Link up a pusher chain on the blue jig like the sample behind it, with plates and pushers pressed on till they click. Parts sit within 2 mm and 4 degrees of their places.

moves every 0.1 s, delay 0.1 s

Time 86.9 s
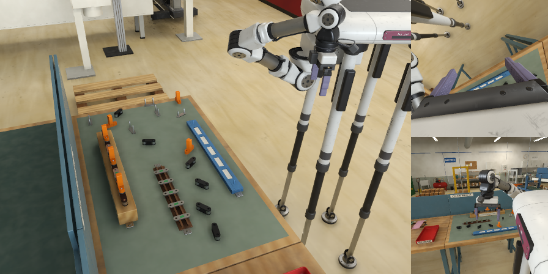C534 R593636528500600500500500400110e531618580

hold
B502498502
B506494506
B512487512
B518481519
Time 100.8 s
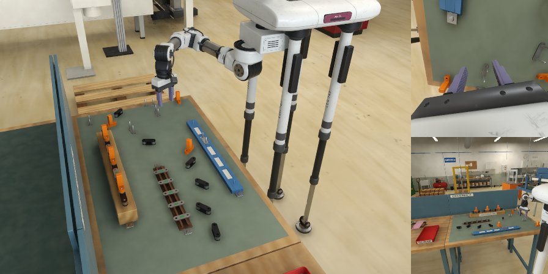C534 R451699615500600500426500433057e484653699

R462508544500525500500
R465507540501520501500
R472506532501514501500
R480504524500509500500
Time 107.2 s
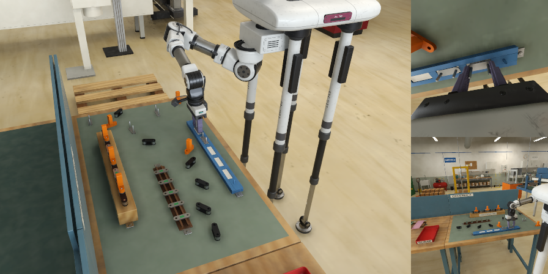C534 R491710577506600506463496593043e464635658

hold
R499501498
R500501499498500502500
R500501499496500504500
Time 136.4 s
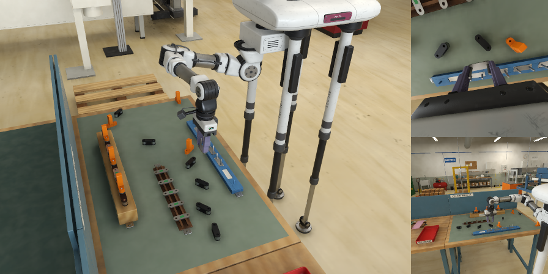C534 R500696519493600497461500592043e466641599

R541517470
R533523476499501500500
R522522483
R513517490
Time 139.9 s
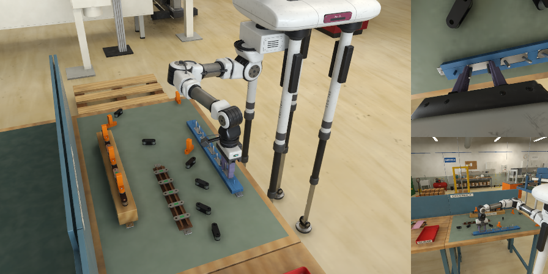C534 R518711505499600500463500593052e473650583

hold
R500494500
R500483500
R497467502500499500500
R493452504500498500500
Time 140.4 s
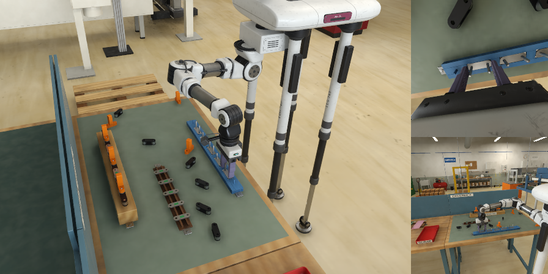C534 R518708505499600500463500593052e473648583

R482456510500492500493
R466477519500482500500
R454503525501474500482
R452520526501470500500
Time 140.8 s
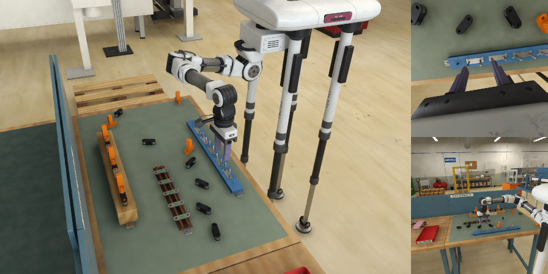C534 R510693510499600499451500587052e471641590

R456528524500472500500e479525534
R460530522500476500500
R467526519501482500500
R476519514501488500500
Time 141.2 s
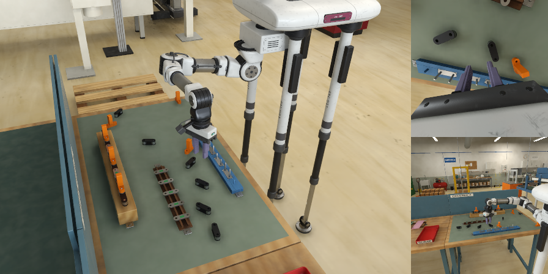C534 R490704521500600500420500559034e461652607

R486511507500494500500
R494505503
hold
hold
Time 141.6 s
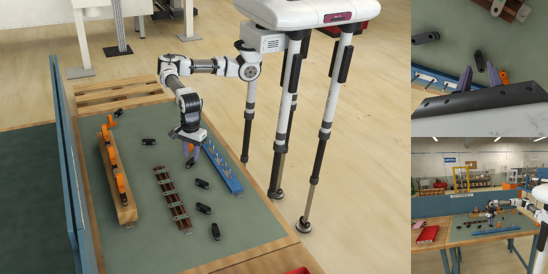C534 R485708524500600500415500553034e460654610

hold
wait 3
R499509499
R498518498
R498520498
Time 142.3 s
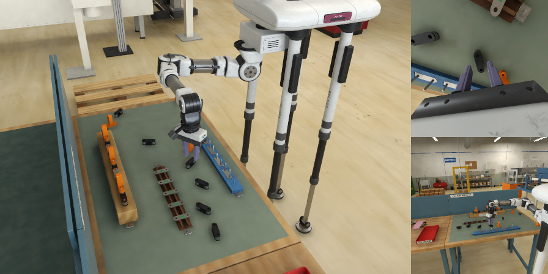C534 R485710524500600500415500553034e460655610

R499516499
R500509500
hold
R500500500
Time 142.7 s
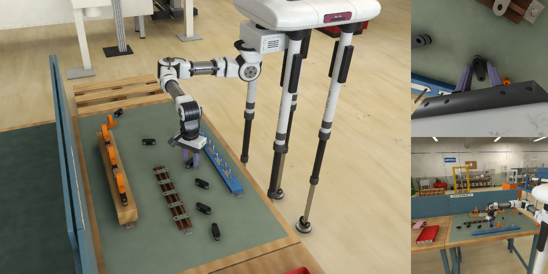C534 R484716524500600500415500553034e460657610

R500500500500500500466
hold
hold
hold
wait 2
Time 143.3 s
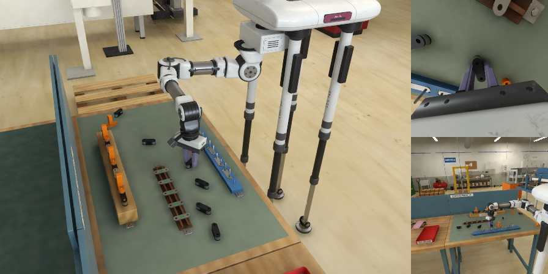C534 R484716524500600500415500553018e459657610

hold
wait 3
R503490504500497500500
R506480510500493500500
R511471519500485500500
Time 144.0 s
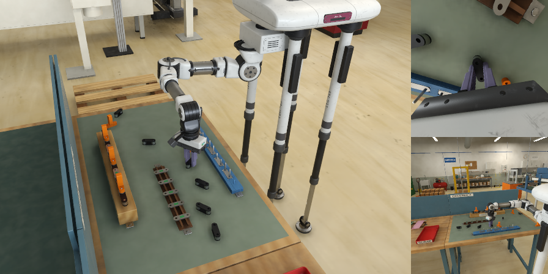C534 R485713525500600500414500550017e459655611

R515469525500476500500
R516473526500471500500
R515480525500470500500
R514487525501470500500
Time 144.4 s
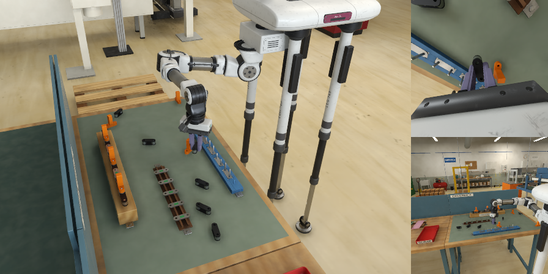C534 R491702534500600499402500518017e458651619

R514491524501471500500e497503514
R515496524501473500500
R514500523500476500500
R512504520500482499500
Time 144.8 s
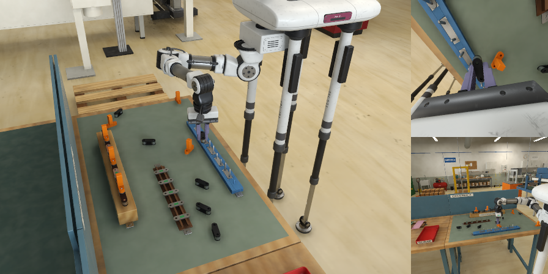C534 R497699545499600500403499478017e457652625

R509506515500488499500
R505504508
R502502503
R500500501500500500500
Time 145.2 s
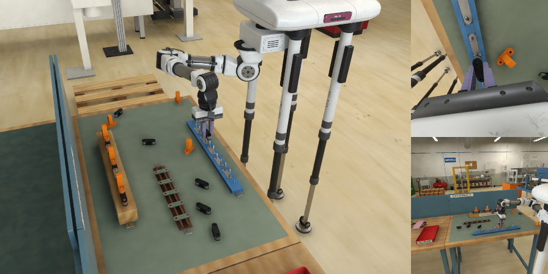C534 R500701550500600500407500463017e457654628

R500500500
hold
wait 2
R500501500
R501503500
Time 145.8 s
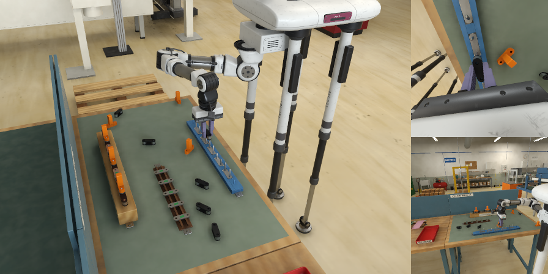C534 R500701550500600500407500463017e457654628

R502504500
R502504500
R501505500
R500505500
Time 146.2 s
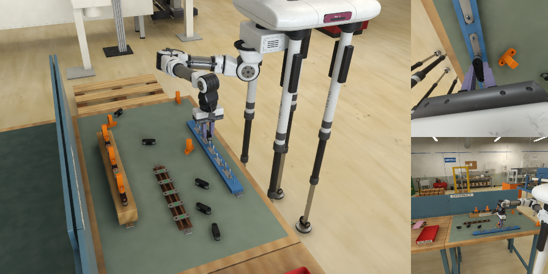C534 R501703550500600500407500463017e457655627

R500505500
R500505500
R500505500
R500505500
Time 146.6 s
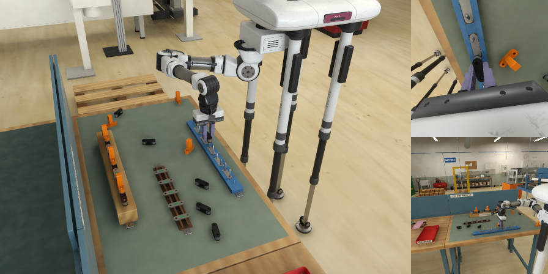C534 R501705550500600500407500463017e457656627

R500505500
R500505500
R500505500
R500505500
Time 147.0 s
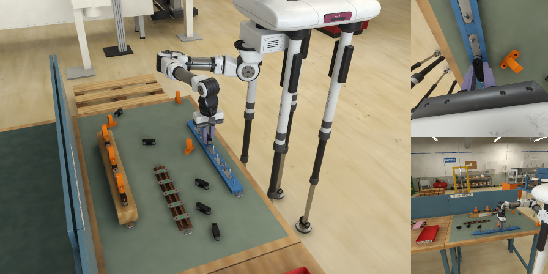C534 R501707550500600500407500463017e456657627

R500506500
R500506500
R500505500
R500504501
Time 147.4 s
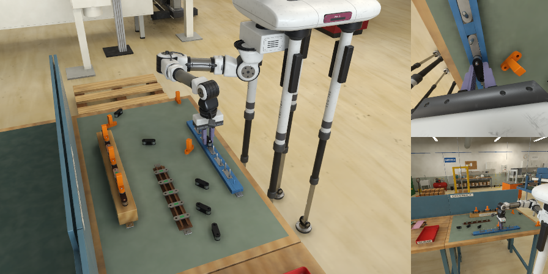C534 R501710550500600500407500463017e456658628

R500505501
R500505500
R500504500
hold
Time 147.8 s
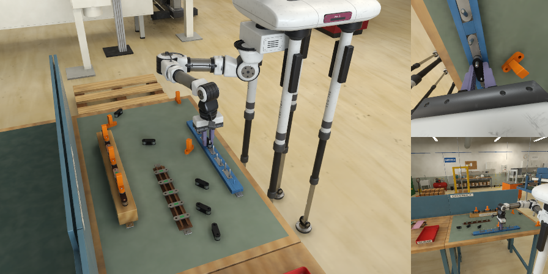C534 R501712550500600500407500463017e456659628

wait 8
R500501500500500500510
hold
hold
hold
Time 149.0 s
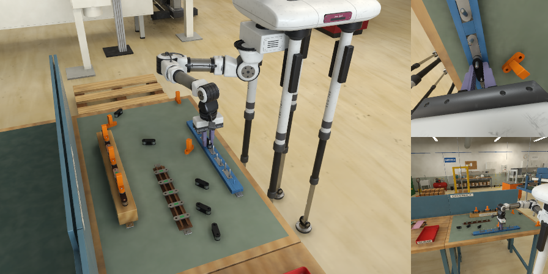C534 R501712550500600500407500463024e456659628

hold
hold
R500497499
R500487498
R500476495500499500500
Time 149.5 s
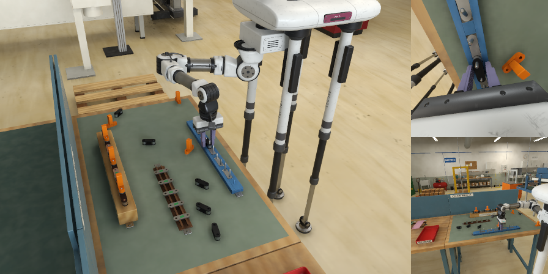C534 R501712550500600500407500463027e456659628

R499464486500497500500
R497459474500494500500e505482476
R496471459500489500500e508488462
R496489447500484500505e511497452
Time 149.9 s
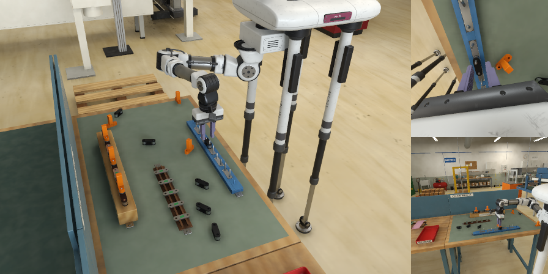C534 R500696542500600500409500458027e458651618

R496505441500480500500e513505449
R495514441500478500507
R495520442500479501500
R495522444499480501500
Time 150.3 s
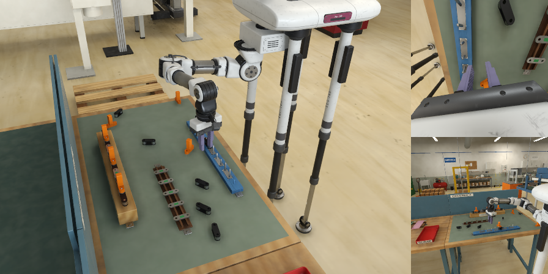C534 R498698518501600501425501434034e464654597

R496521448499483500500
R496519455499487500500
R497515466499491501500
R497511477499495501500
